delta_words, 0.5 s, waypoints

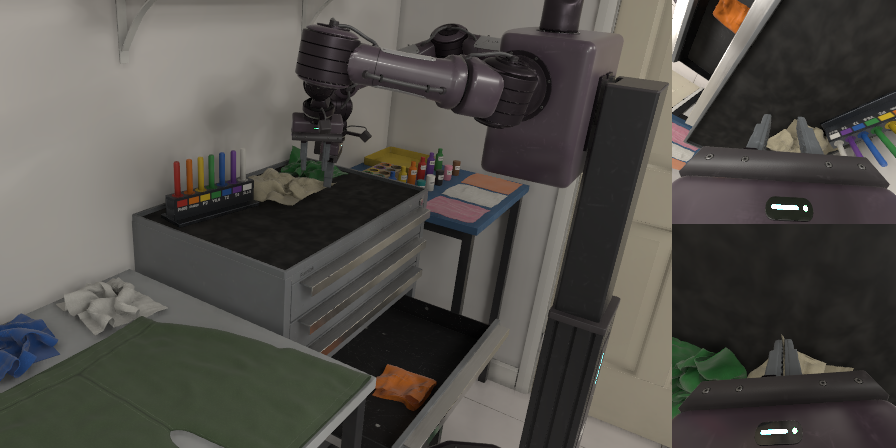R 13 545 1584, -5 100 1, -14 0 -99, 3. L -23 428 1364, -3 97 24, -99 0 -10, 37. Base. Camera 1545, 3 39 92, 100 -7 0

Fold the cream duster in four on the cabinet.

R right 56 up 3 near 28 ccw 1 tipleft 1 close 3 L right 0 tipaway 0 B500500500
